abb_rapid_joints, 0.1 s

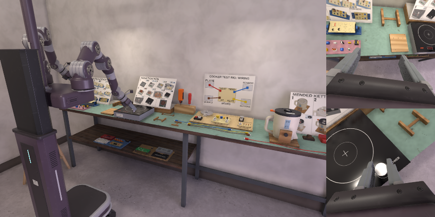R joints -14 44 67 41 82 -27 135, 576 -161 97, 56 -32 -76, -49 -87 0, 31. L joints 39 -9 66 91 -90 -33 -130, 451 347 314, 69 -14 -71, -20 -98 1, 94. Torso joints 796. Base. Camera -704 -1077 575, 86 43 -29, 44 -90 -1
T_ROB_R: MoveAbsJ [-14.3,44.3,67.3,40.9,82.4,-27.0,134.8], vmax, fine, tool0;
T_ROB_R: g_MoveTo 30.7;
T_ROB_L: MoveAbsJ [38.9,-8.8,65.5,90.9,-90.3,-33.0,-129.9], vmax, fine, tool0;
T_ROB_L: g_MoveTo 93.9;
Set_torso [795.8];
Set_base [0.0,0.0,0.0];

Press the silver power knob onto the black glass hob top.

T_ROB_R: MoveAbsJ [-14.3,44.1,67.5,40.9,82.2,-26.9,134.9], vmax, fine, tool0;
T_ROB_R: g_MoveTo 0.0;
T_ROB_L: MoveAbsJ [38.9,-8.9,65.5,90.9,-90.3,-33.1,-129.9], vmax, fine, tool0;
Set_base [-0.2,0.1,0.0];
